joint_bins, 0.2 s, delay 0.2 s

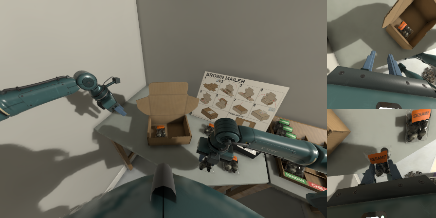R joints 47 53 -68 134 -117 96 -85, 300 -183 89, -1 0 -100, -36 -93 0, 38. L joints 83 56 -86 99 93 -66 -14, 510 209 177, 19 -35 -92, -83 -55 4, 35. Torso joints 428. Base. Head 0 43. Camera 112 0 561, 73 0 -68, 0 -100 0

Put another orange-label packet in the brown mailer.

146 109 137 105 144 142 91 87 129 128 128 128 128 127 128 82 127 128 128 128 128 128
